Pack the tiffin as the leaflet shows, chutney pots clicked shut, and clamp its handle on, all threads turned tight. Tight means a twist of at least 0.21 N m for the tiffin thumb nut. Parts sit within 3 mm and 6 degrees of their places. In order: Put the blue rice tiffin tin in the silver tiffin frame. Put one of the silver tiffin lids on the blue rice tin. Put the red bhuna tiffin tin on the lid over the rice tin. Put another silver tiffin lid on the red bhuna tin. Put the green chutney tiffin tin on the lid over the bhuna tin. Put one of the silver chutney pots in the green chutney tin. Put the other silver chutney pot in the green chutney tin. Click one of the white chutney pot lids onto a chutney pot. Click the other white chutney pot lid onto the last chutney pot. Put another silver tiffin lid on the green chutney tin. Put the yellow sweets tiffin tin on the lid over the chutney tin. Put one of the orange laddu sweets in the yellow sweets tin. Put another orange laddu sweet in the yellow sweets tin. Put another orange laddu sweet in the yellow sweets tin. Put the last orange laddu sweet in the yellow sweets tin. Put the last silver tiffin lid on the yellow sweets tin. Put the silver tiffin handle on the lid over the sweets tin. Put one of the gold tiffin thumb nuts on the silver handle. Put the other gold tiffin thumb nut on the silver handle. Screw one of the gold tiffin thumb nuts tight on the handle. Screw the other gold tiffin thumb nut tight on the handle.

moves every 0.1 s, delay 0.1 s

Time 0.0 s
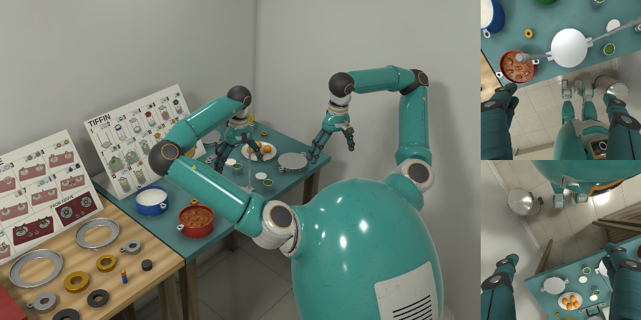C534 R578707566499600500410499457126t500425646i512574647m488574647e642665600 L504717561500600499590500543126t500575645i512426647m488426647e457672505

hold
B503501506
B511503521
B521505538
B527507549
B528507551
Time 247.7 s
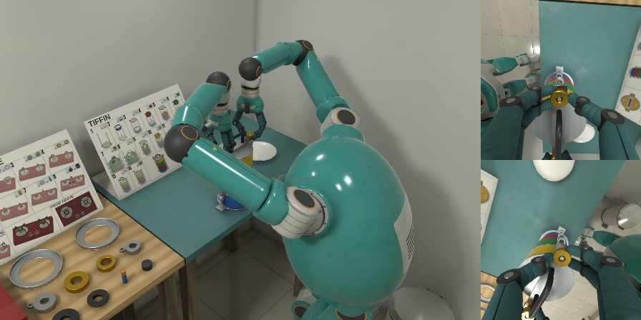C534 R513708596500600500595500468018t500482644i512517646m488517646e559661654 L489710570500600501435500576018t500518644i512483646m488482646e469657498

R501499500501554500500t500511496i500491497m500492498 L502500500499553501500t500486494i500511496m500511496
R501499500500550501500t500512495i500490497m500491497e507491497 L501500500500550501500m500510497
R501499500500530501500t500510497i500492498m500493498 L501500500500531500500t500486495i500510497
R500499500500511500500t500508497i500494498m500495498 L501500499500511500500t500489497i500507498m500508498
Lt500489496i500508497
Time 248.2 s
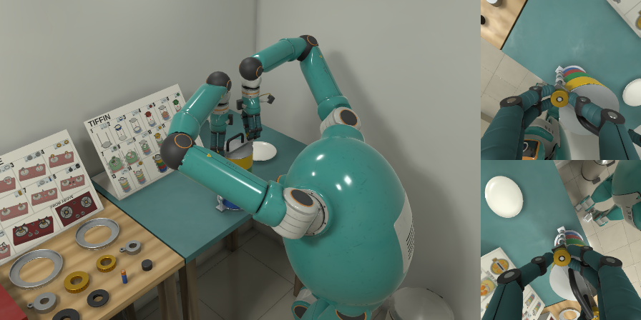C534 R513708597499600501536501407019t500481645i512517646m488517646e562656652 L489710570500600500518500598018t500518645i512483646m488482646e466664500

Rt500507498m500496499 Lt500488495
R500499500500499500500t500505498i500496498m500497499 Lt500491497i500506498m500506498
R500499500500497500500t500502500i500498500m500499500 L500500500500497500500t500497499i500502499m500502499
R500500500500494500500t500499500i500501500m500501500 L500500500500494500500t500501500i500499500m500499500
R500500500500488500500t500498500i500502500m500502500 L500500500500487500500t500502500i500498500m500498500
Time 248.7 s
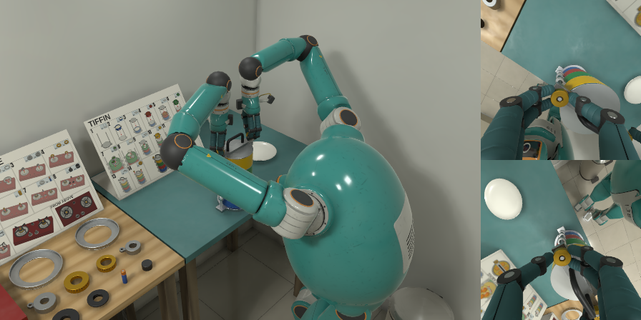C534 R513708597500600500536500407020t500481645i512518646m488518646e561656652 L489709570500600500518500598019t500519645i512482646m488482646e466664500

R500500499500479500500t500497500i500502500m500503500 L500500500500479500500t500503500i500497500m500497500
R500500499500465500500 L500500500500465500500e504489496
R500500500500453499500i500501500m500501500 L500500499500453499500i500498500m500499500
R500500499500447499500i500502500 L499500499501447499500t500501500i500498500m500499500
R500501499499446499500t500499500m500501500e495508502 L499501500501446500500t500501500
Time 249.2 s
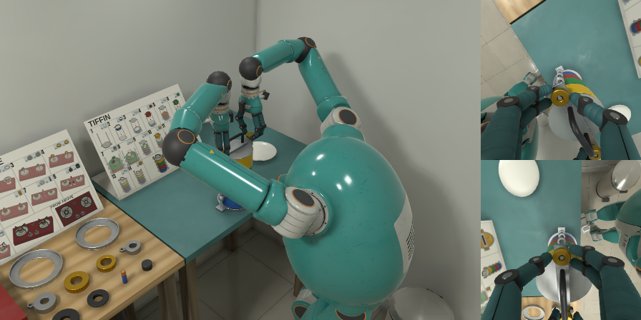C534 R513707597500600501579501438026t500478645i512521647m488521646e560658653 L489709570500600500465500594026t500522645i512479646m488479646e468660499

R500500500499447500500 L500499500500447500500e508485497
R500499500500450500500 L500499499500450499500
R500499499500469500500 L500499500500469500500m500499500
R500501499 L500500500500490500500
R500500500500499500500 L500500500
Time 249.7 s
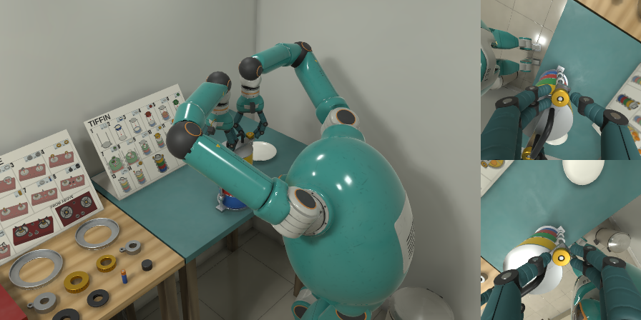C534 R513707596500600500598500521028t500477645i512522647m488522646e557663654 L489710570500600500405500532028t500523645i512478646m488478646e471653497

hold
R500500500t500504500i500496500m500496500 Lt500496500i500504500m500503500
R500500500500502500500t500504499i500497499m500497499 L499500500500502500500m500504500
R499500500500506500500t500515495i500489497m500490497 L499500501500506500500i500504500
R499500500500513500500t500503499i500498499m500498500 L500500501500512500500i500501500m500501500
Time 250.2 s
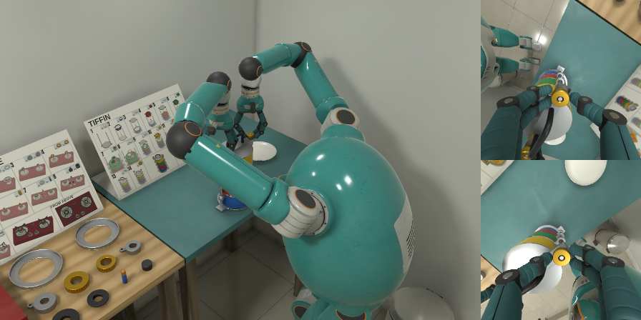C534 R513707596500600500598500521023t500479645i512520646m488520646e557663654 L489710570500600500405500533024t500521645i512480646m488479646e471654497

R500500500500521500500t500511496i500491498m500492498 L500500500500521500500t500491497i500507498m500506498
R500500501500535500500t500518492i500486495m500485495e505491497 L500500500500535500500t500483493i500513495m500512496
R500500501501547501500i500485495 L500500500500547501500i500513495m500512496
R500500501501553501500t500517493i500486495 L501500500500553501500t500484494i500513496m500512496
R501500501500553501500t500516494i500487496m500488496e507492498 L501500500499553501500t500486495i500511497m500511497
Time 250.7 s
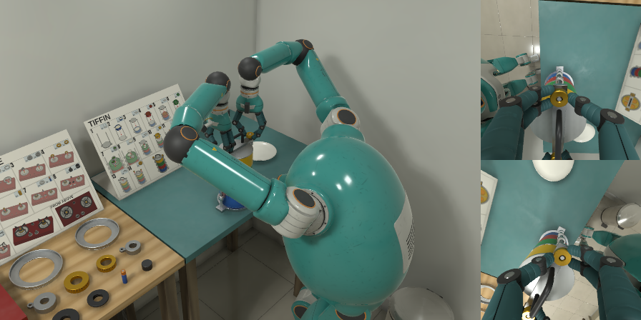C534 R513708596500600501595500468018t500482644i512518646m488517646e558660653 L489710570500600501436500576018t500518645i512482646m488482646e469658498

R501500501500553501500t500515494i500488496m500489496 L501500500499553500500t500487495i500510497m500510497e496509503
R501500501500550500500t500514495i500489497 L501500500500550500500t500488495i500509497m500508497
R500500500500532500500t500513495i500490497m500490497 L500500500500532501500t500489496i500508497m500507498
R500500500t500512495m500491497 Lt500490496i500507497m500506498
Rt500512496i500491497 Lt500491497i500506498
